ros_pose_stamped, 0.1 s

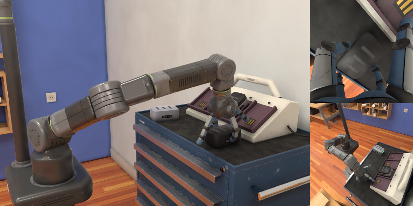R 559 -291 1005, 24 16 -96, 0 -99 -16, 67, tips 0 -40 145, 105 0 137, 0 43 146, -105 0 137. Camera -188 -1148 1407, 47 85 -25, 88 -48 -1
pose: {position: {x: 0.5590, y: -0.2905, z: 1.0053}, orientation: {x: -0.989, y: 0.011, z: -0.120, w: 0.080}}
gripper: {position: 0.0673}
thumb: {thumb_x: 0.0000, thumb_y: -0.0401, thumb_z: 0.1455}
index: {index_x: 0.1052, index_y: 0.0000, index_z: 0.1371}
middle: {middle_x: 0.0000, middle_y: 0.0433, middle_z: 0.1462}
ring: {ring_x: -0.1051, ring_y: 0.0000, ring_z: 0.1371}

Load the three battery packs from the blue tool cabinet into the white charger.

pose: {position: {x: 0.5725, y: -0.2890, z: 1.0453}, orientation: {x: -0.984, y: 0.008, z: -0.159, w: 0.082}}
gripper: {position: 0.0518}
thumb: {thumb_x: 0.0000, thumb_y: 0.0016, thumb_z: 0.1234}
index: {index_x: 0.1009, index_y: 0.0000, index_z: 0.1399}
middle: {middle_x: 0.0002, middle_y: -0.0142, middle_z: 0.1092}
ring: {ring_x: -0.1009, ring_y: 0.0000, ring_z: 0.1399}
